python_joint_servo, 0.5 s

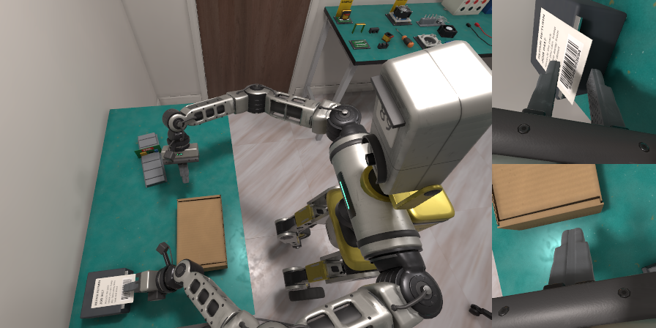R joints 74 40 -66 71 -79 85 -64, 543 -181 140, -2 50 -87, 100 4 0, 0. L joints 94 18 -127 72 -150 42 15, 693 135 84, 85 4 -53, -53 -2 -85, 30. Torso joints 427. Base. Camera 403 219 894, -8 -51 -86, -99 10 4
right.servo_j([1.299, 0.694, -1.157, 1.233, -1.376, 1.490, -1.118])
right.gripper.move(0.000)
left.servo_j([1.636, 0.308, -2.224, 1.255, -2.613, 0.737, 0.257])
left.gripper.move(0.030)
torso.move(0.427)
base.move(0.000, 0.000, 0.000)

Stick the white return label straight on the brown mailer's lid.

left.servo_j([1.622, 0.291, -2.222, 1.208, -2.601, 0.714, 0.241])
left.gripper.move(0.000)
